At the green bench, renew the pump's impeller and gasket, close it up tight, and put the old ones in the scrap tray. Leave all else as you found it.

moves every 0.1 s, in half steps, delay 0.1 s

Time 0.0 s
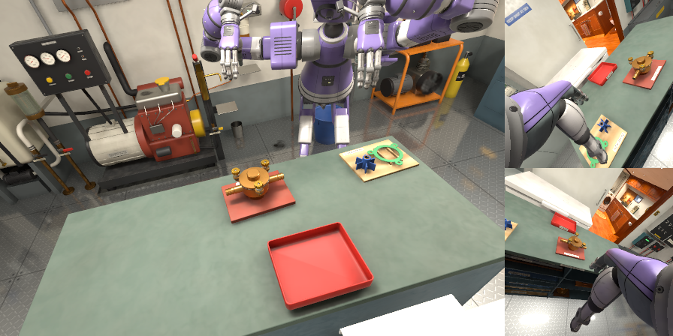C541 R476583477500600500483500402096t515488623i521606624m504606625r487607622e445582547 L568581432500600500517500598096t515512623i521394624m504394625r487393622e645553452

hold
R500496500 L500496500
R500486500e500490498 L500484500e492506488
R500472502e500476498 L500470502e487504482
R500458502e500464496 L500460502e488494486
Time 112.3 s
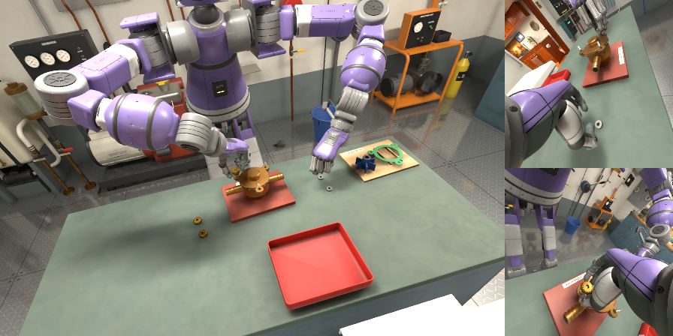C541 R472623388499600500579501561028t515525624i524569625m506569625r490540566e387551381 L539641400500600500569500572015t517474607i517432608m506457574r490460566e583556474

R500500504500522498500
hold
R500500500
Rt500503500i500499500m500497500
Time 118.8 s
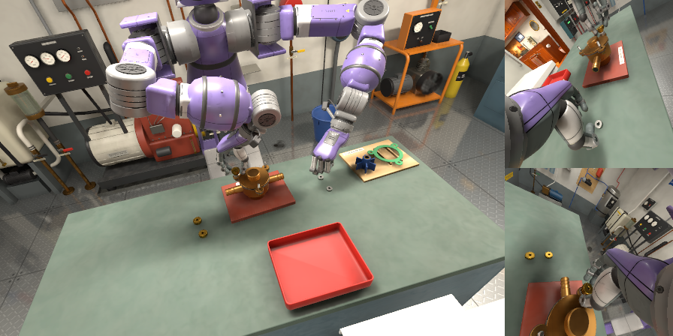C541 R472623389500600500409500541029t515525624i523569626m506569625r490541566e429552378 L539641400500600500569500572015t517474607i517432608m506457574r490460566e583556474

R498500500500610500500
R500500500500614500500
R500502500500612500500e408518499
R500500500500612498500
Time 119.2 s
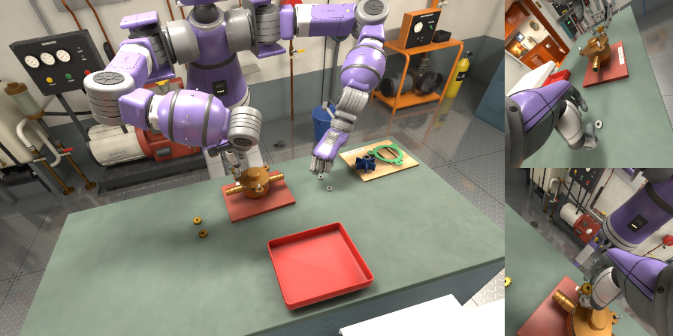C541 R472623389500600500468500595029t515525624i523569626m506569625r490541566e416554377 L539641400500600500569500572015t517474607i517432608m506457574r490460566e583556474

R498500500500612498500
R498500500500612500500
R498500500500612500500
R500500502498604498500
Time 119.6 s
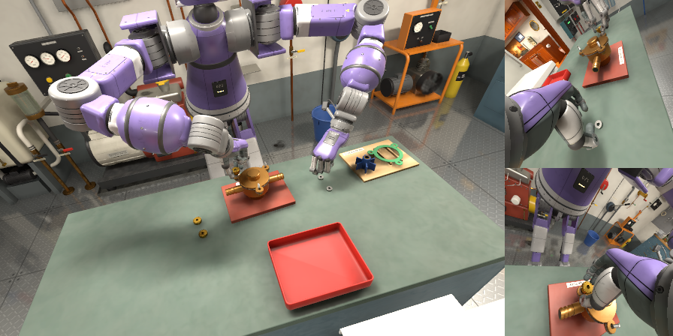C541 R472623388499600500557501582029t515525624i523569626m506569625r490541566e390555380 L539641400500600500569500572015t517474607i517432608m506457574r490460566e583556474

R500498504500566498500e453476516
R502498504500524498500
hold
hold
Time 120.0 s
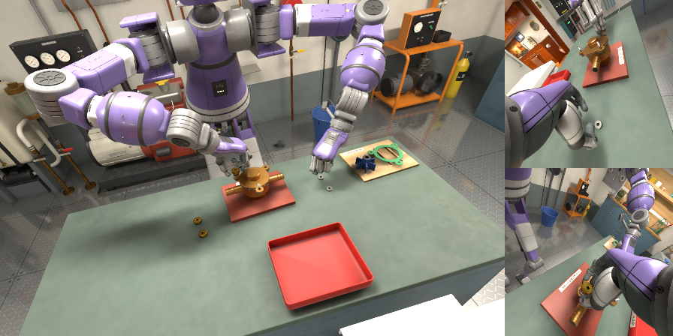C541 R473623388500600500585500552029t515525624i523569626m506569625r490541566e384551382 L539641400500600500569500572015t517474607i517432608m506457574r490460566e583556474

hold
hold
R498500500
R498502500
hold
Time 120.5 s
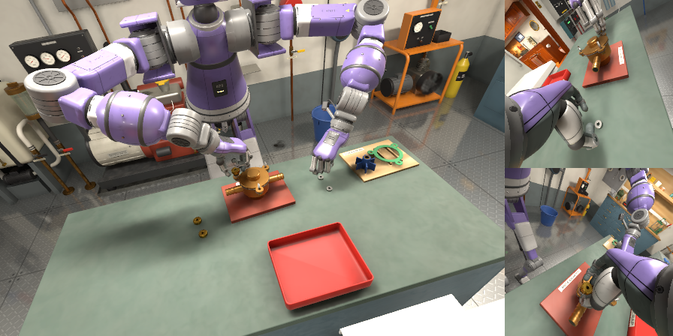C541 R472623388500600500585500553029t515525624i523569626m506569625r490541566e384552382 L539641400500600500569500572015t517474607i517432608m506457574r490460566e583556474

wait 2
Rt500505500i500494500m500495500
R500500500500498500500
Ri500494500
Rt500504500i500494500m500495500
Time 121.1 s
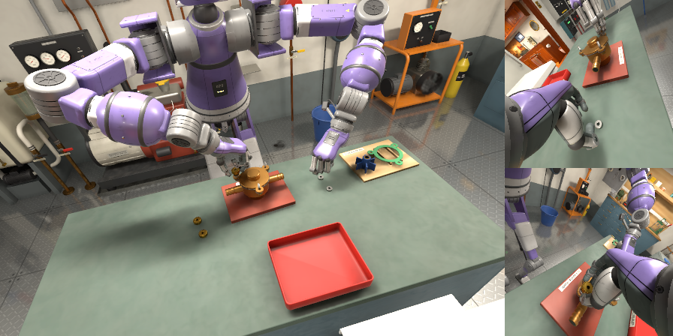C541 R472623389500600500585500553022t515528624i523565626m506565625r490541566e384552382 L539641400500600500569500572015t517474607i517432608m506457574r490460566e583556474

Rt500499500i500499499m500495500
R500500500500498500500t500501500i500497499m500499500
Rt501509497i499494498m500497498r500500499
R498500500500490500500t502517495i499490498m500494497r500500497
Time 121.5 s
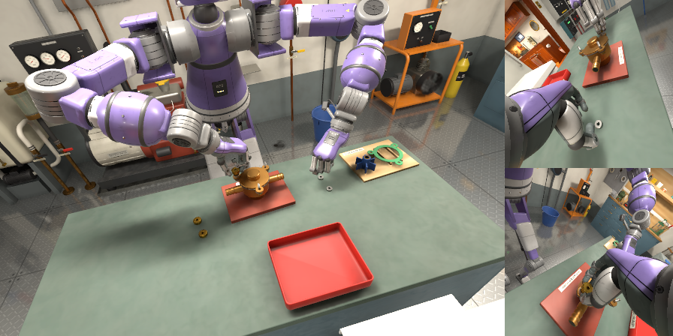C541 R472623389500600500584500554019t515529624i524563626m506563625r490541566e384552382 L539641400500600500569500572015t517474607i517432608m506457574r490460566e583556474

R498500498500454500500i499491497
R500500500500412502500i499490497m500493497r500500497
R500500500500392500500t502515496i498489497m500492497r500500497
R500500500500388500500t502517494i498489496m500491496
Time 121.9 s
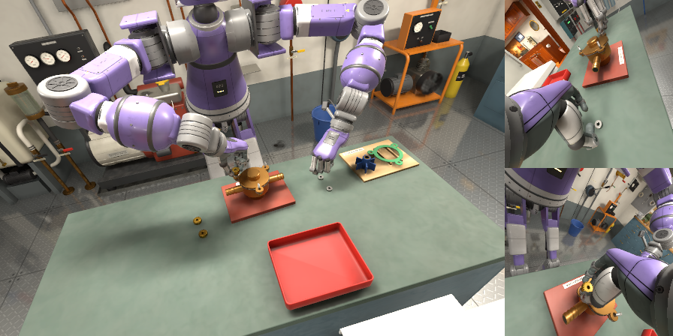C541 R472623389499600500554501584016t515531624i525562626m506562625r490541562e391555380 L539641400500600500569500572015t517474607i517432608m506457574r490460566e583556474

R498500500500386500500t502520493i497488496r500501497
R498500500500388502500r500501497
R498500500500388502500e592490499
R498500500498386500500t501520493r500501497
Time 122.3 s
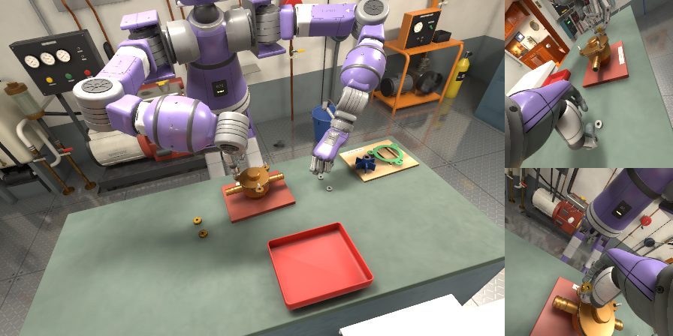C541 R472623389500600500464500593016t516531624i524562625m506562625r490542558e416556377 L539641400500600500569500572015t517474607i517432608m506457574r490460566e583556474

R498500500498388500500
R498500500500390500500
R498500500500386502500e550472508
R498500500498388500500e542452509
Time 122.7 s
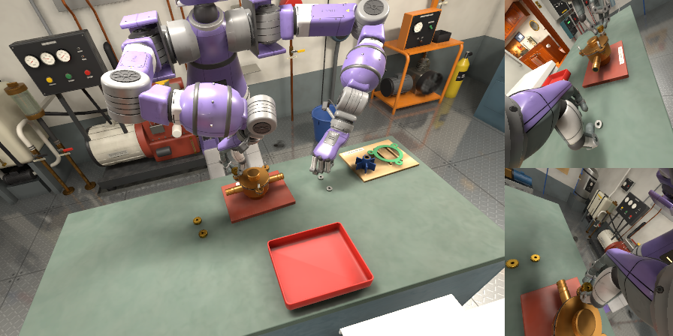C541 R472623389501600500407501537016t515531624i524561625m506562624r490542556e429553378 L539641400500600500569500572015t517474607i517432608m506457574r490460566e583556474

R498500500498388500500
R496500500500388500500e512464506
R496500498500386500500
R498500498500386500500
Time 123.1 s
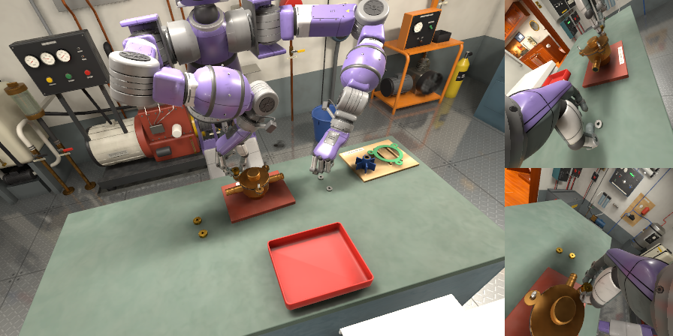C541 R472623389501600500410501457016t515530624i524561625m506561624r490542556e432544379 L539641400500600500569500572015t517474607i517432608m506457574r490460566e583556474

R498500498500386500500
R498500498500386500500
R498500500500388500500
R498500500500390500500
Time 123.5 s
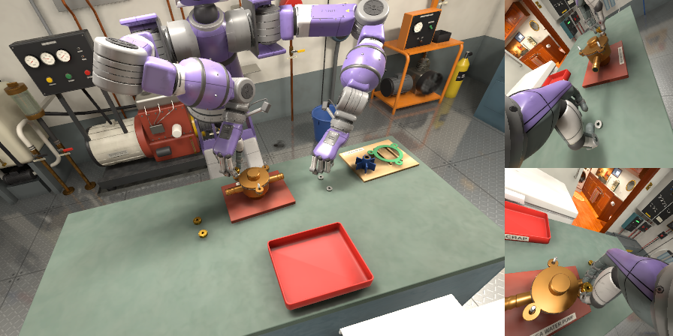C541 R473623389500600500471500404016t515530624i524561625m506561624r490542556e425538379 L539641400500600500569500572015t517474607i517432608m506457574r490460566e583556474

R498500498502388500500
R498500500502388500500
R498500500502388498500e370500506
R498500500502388498500e354528511
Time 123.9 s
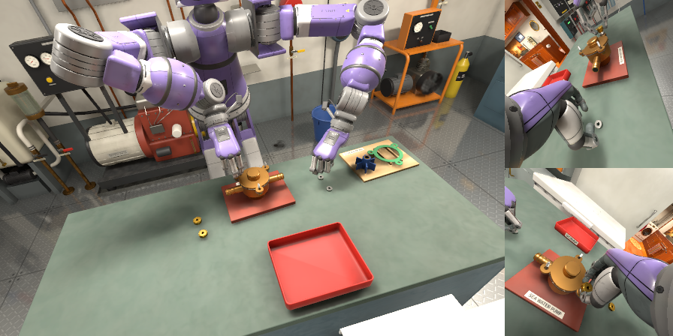C541 R473623389499600500551501414016t516530624i524561625m506561624r490542556e405533380 L539641400500600500569500572015t517474607i517432608m506457574r490460566e583556474

R496500500502386498500e371528522
R498500500502396498500
R500498498502432498500
R500496498502474498500e486486506
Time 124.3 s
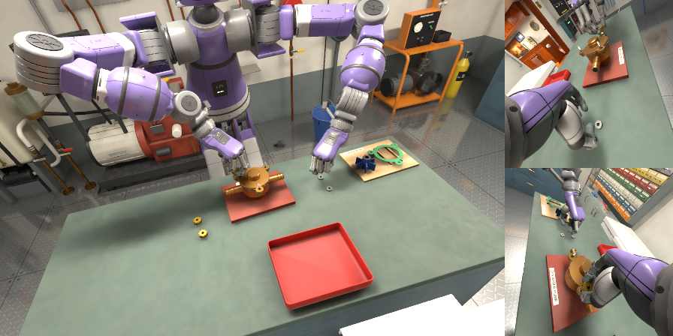C541 R472623389499600500593501464016t516531624i524562626m506562625r490542556e389534383 L539641400500600500569500572015t517474607i517432608m506457574r490460566e583556474

R500492498
R500490498
Rt499520493i498488496r500501500e492504502
R500496500
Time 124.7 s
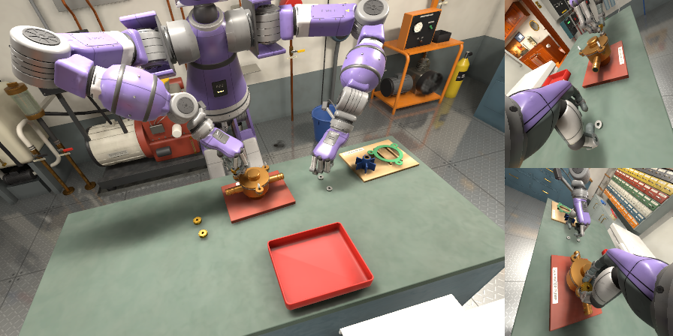C541 R472622389499600500595501469016t516531624i524562626m506562625r490542556e388532384 L539641400500600500569500572015t517474607i517432608m506457574r490460566e583556474

hold
hold
hold
hold
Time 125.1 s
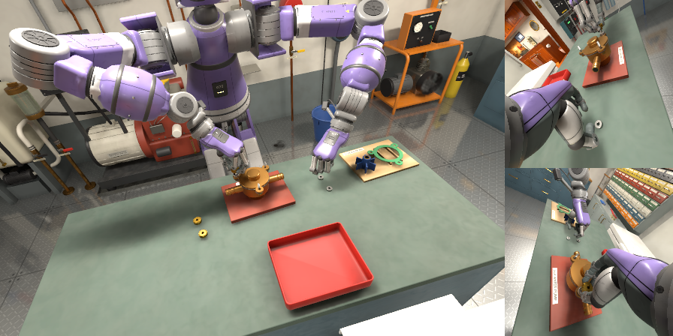C541 R472621389499600500595501468015t514532624i524562626m506562625r490543556e387533384 L539641400500600500569500572015t517474607i517432608m506457574r490460566e583556474

hold
R500496498
R500490498e492502502
R498480496e486502506
R496474490500504500500e480500509
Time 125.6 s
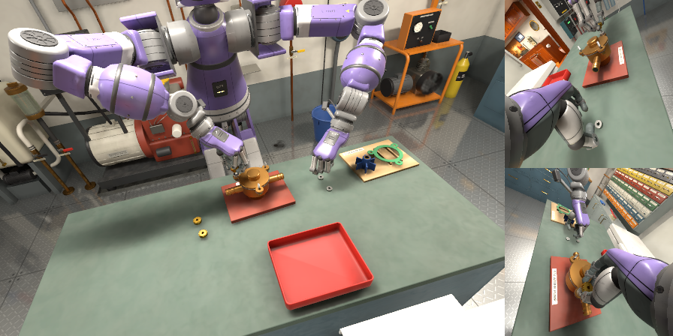C541 R472619388499600500595501468015t514532624i524562626m506563625r490543556e385533385 L539641400500600500569500572015t517474607i517432608m506457574r490460566e583556474

R489476476500508500500t503519493e470506511 L500498500
R483476457500512500500e458516513 L500488498
R470488433500518500500e453532516 L500476500
R463496413500522500500 L500454500
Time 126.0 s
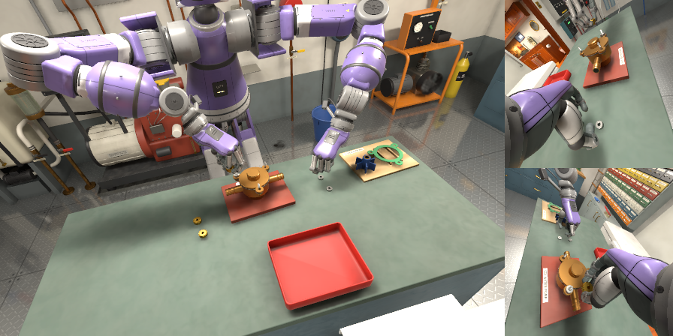C541 R469615382499600500592501462015t514532624i524562626m506563625r490543556e380534386 L539640400500600500569500572015t517474607i517432608m506457574r490460566e583556474

R459500407500524500500 L500430500
R459498403500526500500e472520511 L496414500
R457500401500528500500 L484416499500496500500
R457502401498526500500 L466430493502492500500
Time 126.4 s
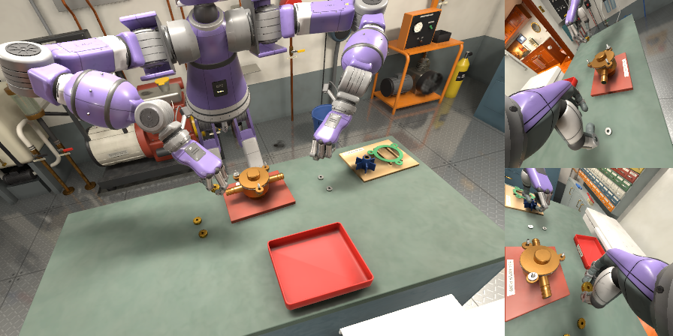C541 R460615361499600501584501445015t515532624i524562626m506563625r490543556e372538390 L538624400500600500569500573015t517474607i517432608m506457574r490460566e584553479

R461504409498524500500 L444456488502486500500
R465514413500524500500 L421476485500482500500
R472534433500518500500 L405490483500478500500
R480556455498512500500 L395496482500476500500e485486408
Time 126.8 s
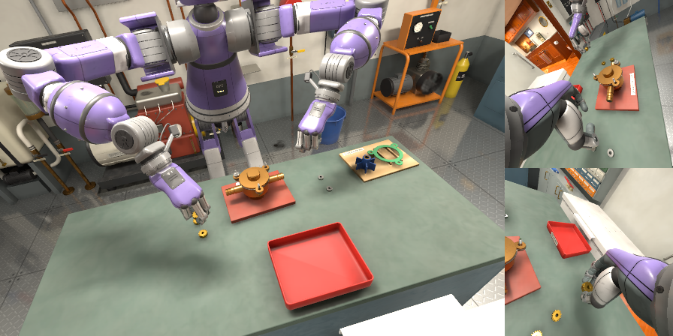C541 R452617343500600501573501431015t515532624i524562626m506563625r490543556e371541390 L525616397501600500561500580015t517474607i517432608m506457574r490460566e583550475

R489580476498506500500e518534485 L395500480500474502500
R496596490e523542483 L395500480498474502500
R500594498 L397500481498474502500
R502584502 L397500481500476500500
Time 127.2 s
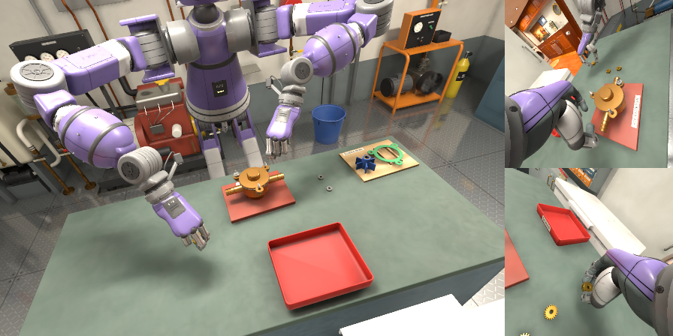C541 R450635338500600501570501429015t515532624i524562626m506563625r490543556e375548387 L502616393500600500545500589015t517474607i517432608m506457574r490460566e578548454

R500564502 L397502481500476500500
R500544500 L399502481500476500500e416518389
R500522500 L415508485498480502500e421516413
R500512502 L432514488498484502500
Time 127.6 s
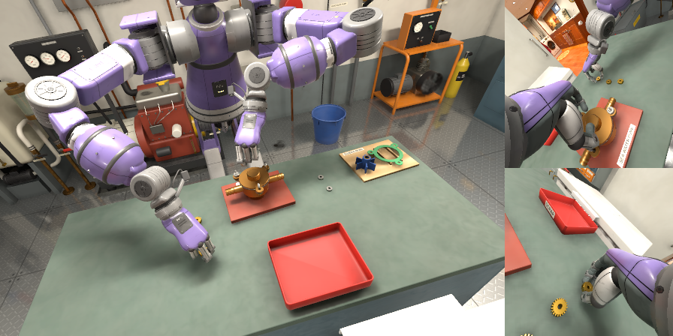C541 R450647338500600501570501429015t515532624i524562626m506563625r490543556e378557385 L481616390500600500529500596015t517474607i517432608m506457574r490460566e564552430

L460516493500490500500
Rt503519494i497488496 L482514497500496500500
L494510498
L500504500
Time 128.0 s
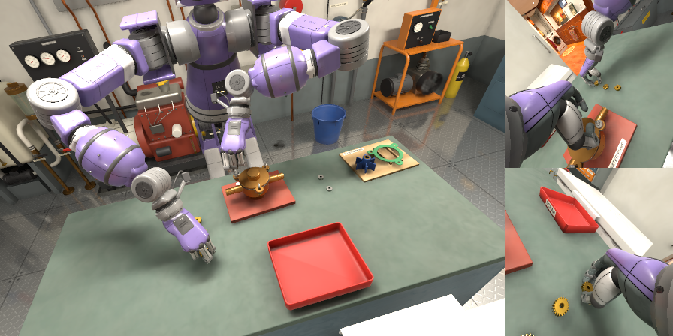C541 R450648338500600500570500429016t515531624i524562626m506562625r490543556e378558385 L473619388500600500523500597015t517474607i517432608m506457574r490460566e553556420

hold
hold
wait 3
Rt501510497i499494498m500496498 L500506500
Rt499500500i500499500m500499500 L498512500500498500500
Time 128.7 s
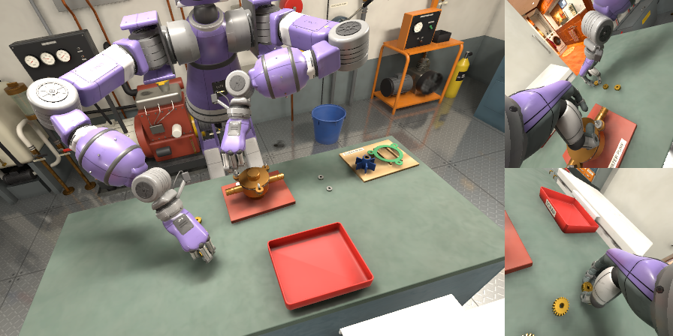C541 R450648338500600500570500429016t515531624i524562626m506562625r490543556e378558385 L473619388500600500523500597015t517474607i517432608m506457574r490460566e553556421

Rt500499500i500501500m500501500 L498524500
R500496500t500499500i500502500m500502500 L500532500
R500474500t500499500i500502500m500503500 L500536500
R500452500t500498500i500503500m500503500 L500536500
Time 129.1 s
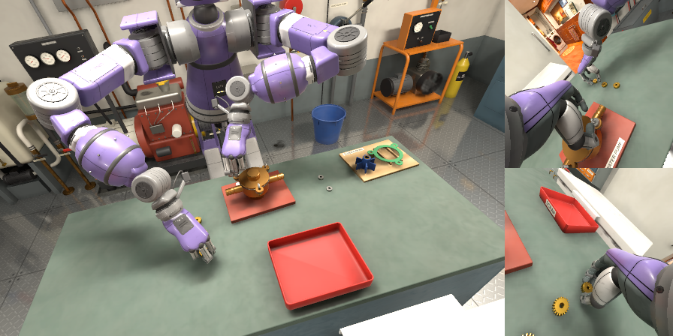C541 R450647339500600501570501429020t515529624i524564626m506564625r490543556e378558385 L473624388500600500522500597015t517474607i517432608m506457574r490460566e553560420

R500446500t500495500i500505500m500505500r500498504 L500528500
R502456500t500496500m500503500r500499505 L500522500e496508498
R500476500m500502500r500499505 Le496500498
Rr500499505 L500504500
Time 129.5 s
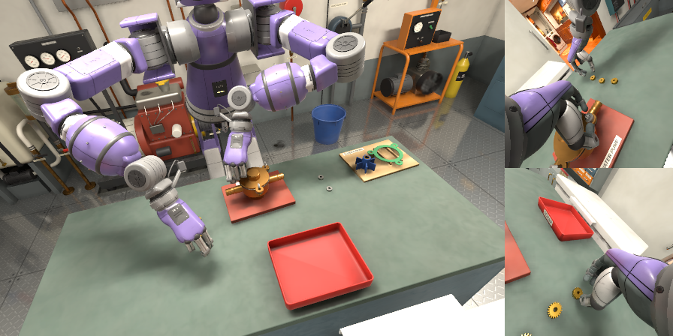C541 R450637338500600500570500429029t515525624i524569626m506569625r490542560e375552386 L473631388500600500522500597015t517474607i517432608m506457574r490460566e552563420

Rr500499505
Rr500499504
hold
hold
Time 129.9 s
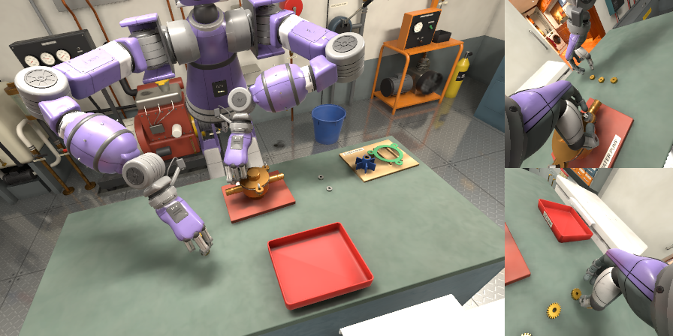C541 R450637339500600501570501429030t515524624i524570626m506569625r490541565e375551386 L473631388500600500522500597015t517474607i517432608m506457574r490460566e552564421

R502500498
R502498498
hold
hold
hold
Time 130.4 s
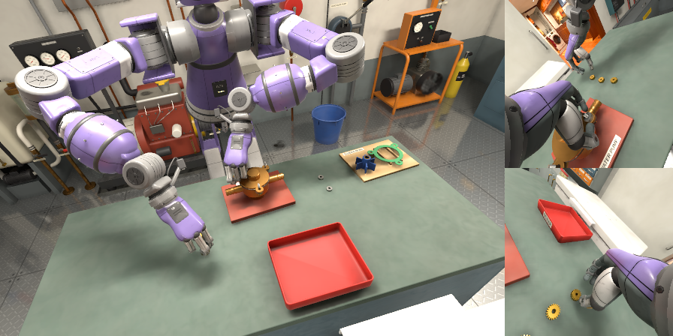C541 R450636338500600500570501429030t515524624i524570626m506569625r490541566e376551386 L473631388500600500522500597015t517474607i517432608m506457574r490460566e552564421

Rt500494500i500505499m500506500 Lt500495500i500505500
Rt500492500i500507499m500508500
Li501505500
Li501505500
Lt500503500i500505500
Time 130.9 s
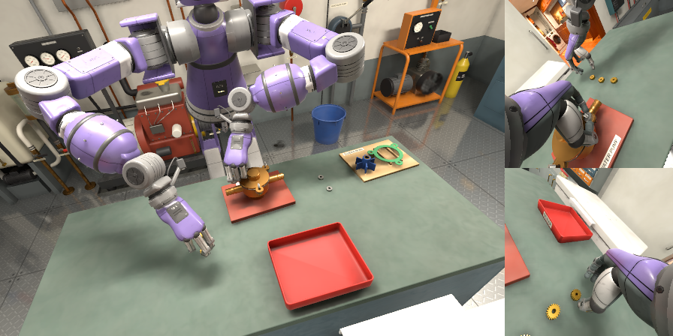C541 R450636338500600500570501429044t515517624i524576625m506576625r490541566e376551386 L473631388500600500522500597009t517470607i518437608m506457574r490460566e552564421

Li500505500
Lt500499499i500502499
Lt501495498i501504497m500500497r500500497
Lt501492497i501506496
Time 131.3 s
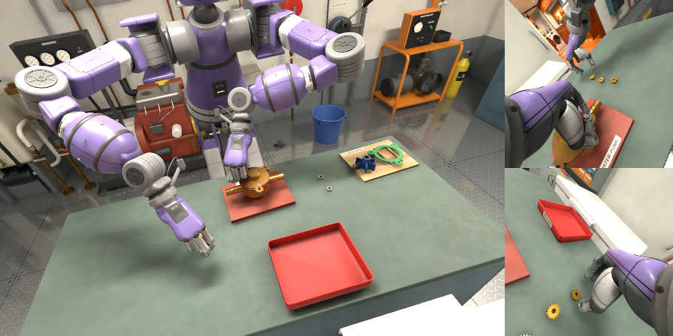C541 R450636338500600501570501429045t515517624i524577625m506577625r490541566e376551386 L473631388500600500522500597009t517472606i518440608m506457574r490460566e552563421

Lm500500497r500500497
L498496498t501492497i502509496m500500497r500500497
L498492498m500500497
L500482500m500500497r500500497
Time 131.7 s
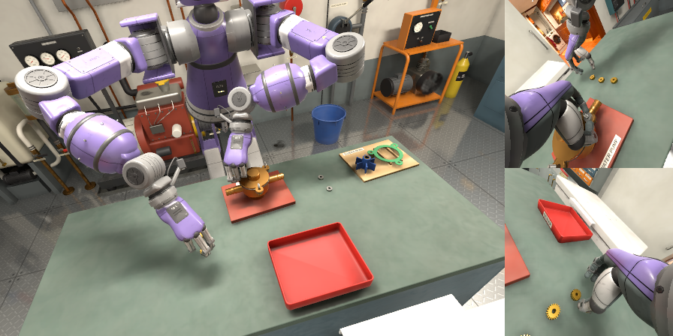C541 R450636338500600501570501429045t515517624i524577625m506577625r490541566e376551386 L473630388500600500522500597008t517470607i518438609m506457570r490460562e552563421

L500474500m500500497r500499497
R500500500 L500468500
L500466500i501509495m500500497r500499497
R500498500 L510466498500504500500
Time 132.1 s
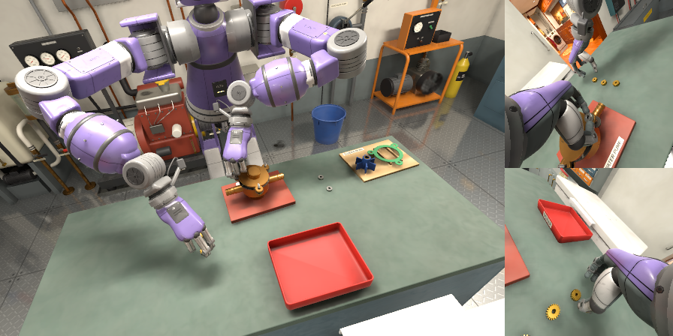C541 R450636338500600500570501429045t515517624i524577625m506577625r490541566e376551386 L473624388500600500523500597005t517468606i519441608m506456566r490459558e553560421

R500492500 L528472493500506500500t501493497i501508497m500500497r500499498
R500474500 L554480488500510500500m500499498e547470540
R500456500e494470504 L575490483500514500500r500498499e562470560
R502436504e490460508 L591496481502520500500m500499499e569474576
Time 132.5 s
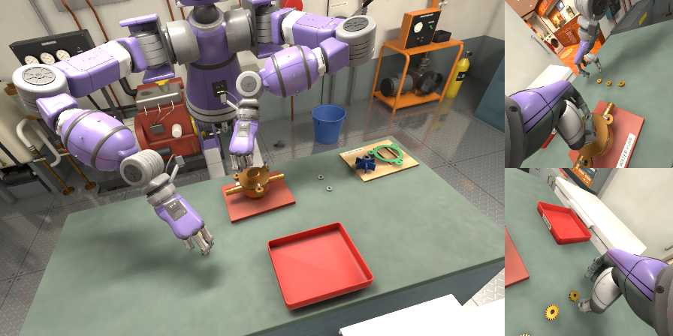C541 R450631338500600500570500429045t515517624i524577625m506577625r490541566e375548387 L483620386500600500529500596005t518468607i518441608m506456563r490457556e562554429

R508422510500502500500e488458510 L603498476502522500500e569476586
R517430523500504500500 L609500476500522500500e557476584
R529448539500506500500 L607500476500522500500e542476573
R544470559500508500500 L609500474500522500500e530476561
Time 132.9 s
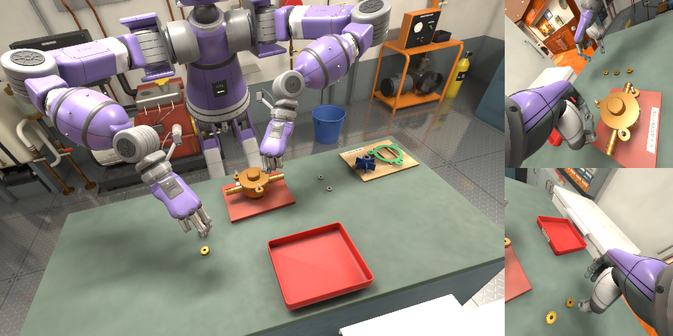C541 R454617343500600500568500427045t515517624i524577625m506577625r490541566e373541389 L506619381500600500545500590005t518468607i518441608m506455563r490456555e574549445

R552490572500510502500 L607500474500522500500
R559496578500510500500 L609498474498522500500
R561502582502510500500 L607502476500522500500
R561502584502512500500 L603504476500522500500
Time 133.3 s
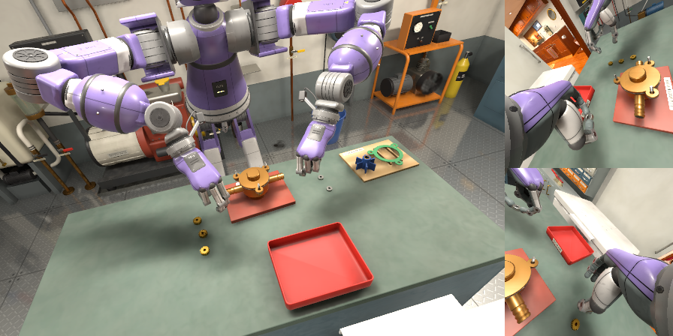C541 R466616359500600500563500422045t515517624i524577625m506577625r490541566e379541385 L529619375500600500558500582005t518468607i518441608m506455563r490456555e579547455

R561500584500512500500 L595512479500522498500
R561500582500512500500e579502473 L577530483500518498500
R557502578500510500500e587500477 L554552488500514500500
R550506570500510500500 L530578493
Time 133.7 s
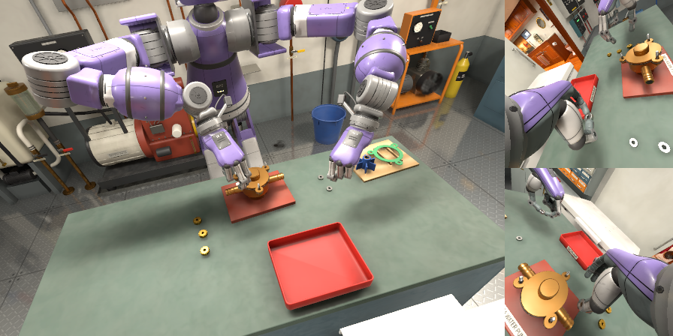C541 R477616374500600500556500417045t515517624i524577625m506577625r490541566e390542381 L544624372500600500567500574005t518468607i518441608m506455563r490456555e579552456

R540510557502508500500 L512598498
R527510537 L502596498e487542478
R515510520500502500500 L500588500e487540478
L500568500e489534484
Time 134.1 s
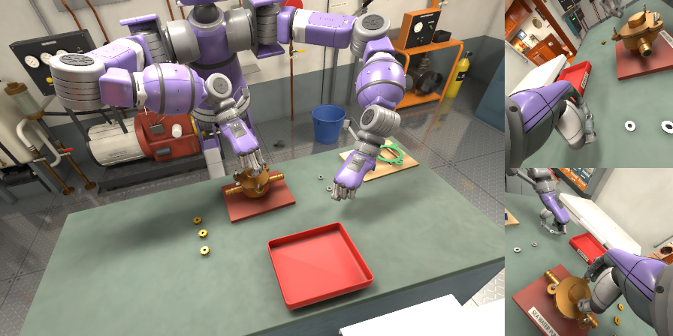C541 R485618385500600500553501415045t515517624i524577625m506577625r490541566e405544378 L547643371499600500568500573005t518468607i518441608m506455563r490456555e577561452

R500502502 L500546502
L500524500
L498512500
R500500500 L498504500500502500500
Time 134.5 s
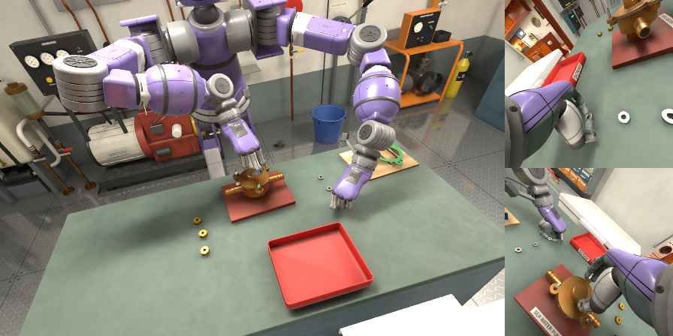C541 R485618385500600500552500415045t515517624i524577625m506577625r490541566e407545377 L547652371500600500568500573005t518468607i518441608m506455563r490456555e575567450

L500502500
hold
Lt499493496
hold
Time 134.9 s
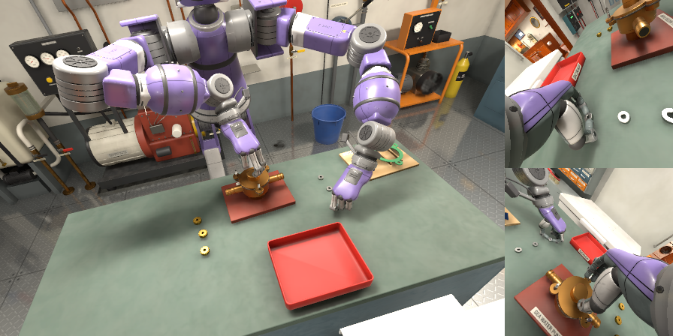C541 R485618386500600500552500415045t515517624i524577625m506577625r490541566e406545377 L547652371500600500569500572005t518468607i518441608m506455563r490456555e575567450

hold
R502506500 Lt500496498i501504498
R502512502 Lt501500500i500501500
R502522504 L500500500t501501500i500499500
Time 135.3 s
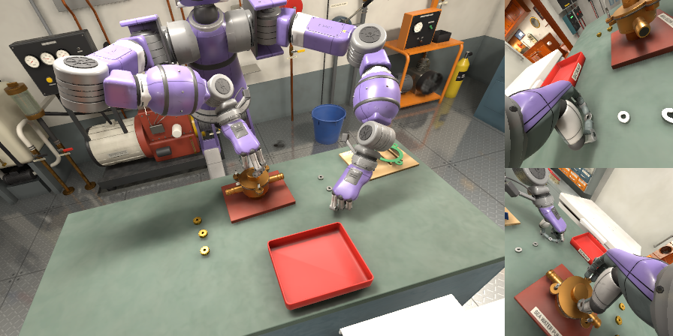C541 R485619386500600500552500415045t515517624i524577625m506577625r490541566e407545377 L547652371500600500569500572005t517468607i518441608m506455563r490456555e575567450

R500530502 L500496500t501502500i500498500
R500532500 L500476500t500503500i500498500
R500524500 L500452500t500504501i500497500
R500512502 L500432500t499507501i499492499m500501504r500502504
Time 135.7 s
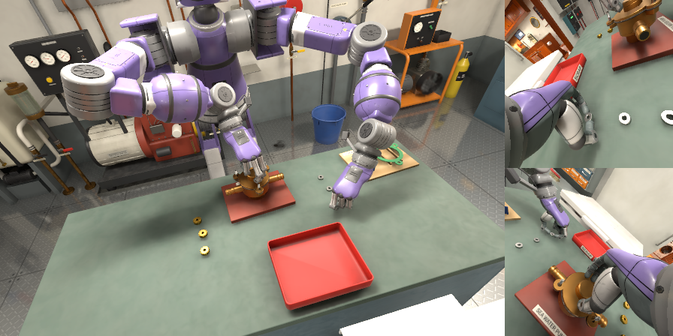C541 R485625386500600500552500415045t515517624i524577625m506576625r490541566e408550377 L547647371500600500569500572010t518471607i518438608m506455563r490456555e576565451

L500428500t499504499i499493499m500501506r500503506e510458514
L500438500m500500506r500502507e508462512
L500456500m500500506r500501506
L500478500m500500506
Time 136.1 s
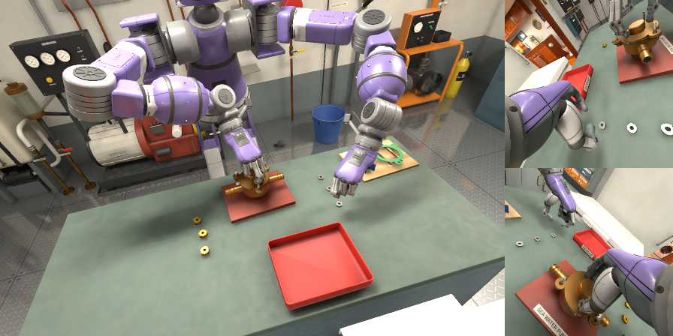C541 R485626386500600500552500415045t515517624i524577625m506577625r490541566e408550377 L547635371500600500569500572017t517475606i517431608m506456570r490459563e578558453

L500490498r500500503
hold
Lr500500501
hold
Lt501502504i499497506m500500504r500501501
Lt501511514i499485515m499498521r500502514
